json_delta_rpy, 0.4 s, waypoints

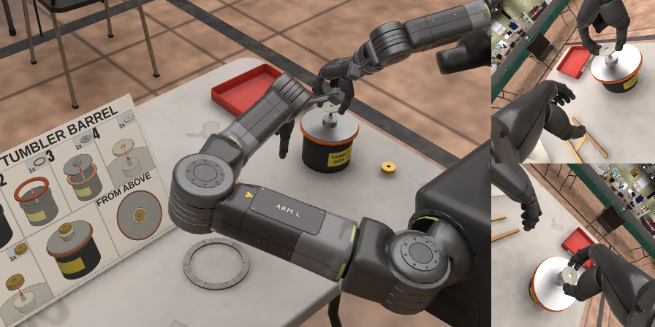R 545 -138 160, 2 1 -100, 98 17 3, 35, tips 15 21 124, 24 71 126, 6 71 125, -10 42 56, -22 42 50. L 538 33 148, 1 -1 -100, -87 50 -2, 60, tips 15 -9 125, 21 -84 125, 4 -84 125, -13 -85 122, -27 -87 109. Base. Camera -256 828 1062, 56 -50 -66, -66 -75 1

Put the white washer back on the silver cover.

{"right": {"position": {"x": 0.0, "y": 0.0, "z": -12.0}, "rotation": {"roll": -0.6, "pitch": 0.1, "yaw": -0.3}, "grip": 0.22, "thumb": {"thumb_x": 1.2, "thumb_y": 11.8, "thumb_z": -2.6}, "index": {"index_x": -1.1, "index_y": -7.1, "index_z": -2.1}, "middle": {"middle_x": 0.0, "middle_y": -5.1, "middle_z": -1.3}, "ring": {"ring_x": 0.5, "ring_y": -1.2, "ring_z": 0.9}, "little": {"little_x": 0.4, "little_y": 0.0, "little_z": -0.1}}, "left": {"position": {"x": -0.5, "y": 0.0, "z": 0.0}, "rotation": {"roll": -0.1, "pitch": 0.4, "yaw": -0.1}, "index": {"index_x": 0.0, "index_y": -0.2, "index_z": 0.0}, "middle": {"middle_x": 0.0, "middle_y": -0.2, "middle_z": 0.0}, "ring": {"ring_x": 0.0, "ring_y": 0.2, "ring_z": 0.0}, "little": {"little_x": 0.0, "little_y": -0.3, "little_z": 0.2}}, "base": {"forward": -0.3, "left": 0.1, "turn_left": 0.0}}
